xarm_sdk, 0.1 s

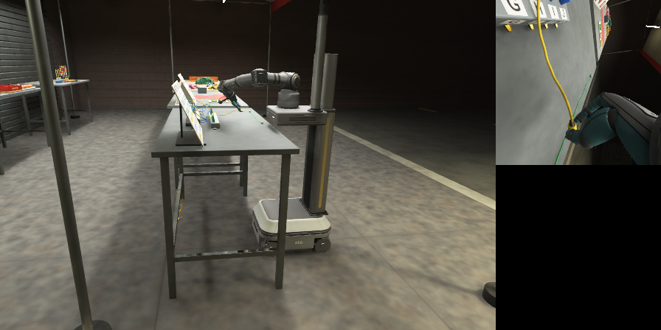R 334 -186 897, -59 11 -80, -19 -98 0, 3, tips 13 28 104, 13 49 106, 5 38 53. Base. Camera 621 1943 1203, -15 -94 -31, -99 15 2
arm.set_servo_cartesian([334.2, -186.0, 897.4, 179.7, 36.6, -11.1])
arm.set_gripper_position(33)
arm.move_thumb(12.9, 27.6, 104.4)
arm.move_index(13.1, 48.9, 105.9)
arm.move_middle(5.5, 37.7, 53.3)
base.move(0.0, 0.0, 0.0)

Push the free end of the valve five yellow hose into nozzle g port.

arm.set_servo_cartesian([358.5, -172.8, 944.7, 179.2, 22.1, -11.9])
arm.set_gripper_position(0)
arm.move_thumb(13.9, 40.6, 99.9)
arm.move_index(15.1, 36.9, 101.5)
arm.move_middle(5.4, 37.7, 52.4)
base.move(0.0, 0.1, 0.0)
